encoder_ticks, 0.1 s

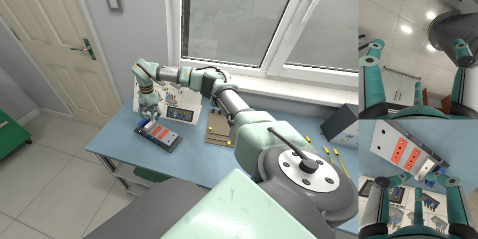R joints 79 37 -80 77 -134 113 161, 576 -250 892, -4 2 -100, 93 38 -3, 37, tips 0 -27 147, 23 13 146, -23 14 146. L joints -12 120 28 132 -88 96 -69, 310 331 1097, 0 0 -100, 0 -100 0, 142, tips 0 82 147, 71 -41 147, -71 -41 147. Torso joints 355. Base. Head -38 46. Camera 90 -48 1391, 55 -43 -72, -61 -79 0
2952,2463,1136,2925,524,3330,3876,37,0,-27,147,23,13,146,-23,14,146,1913,3419,2367,3547,1050,3140,1260,142,0,82,147,71,-41,147,-71,-41,147,355,0,0,2048,1618,2568

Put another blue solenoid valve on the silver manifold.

2958,2575,1122,3048,551,3322,3757,38,0,-28,147,22,13,146,-23,14,146,1913,3419,2367,3547,1051,3140,1260,142,0,82,147,71,-41,147,-71,-41,147,355,0,0,2048,1619,2568
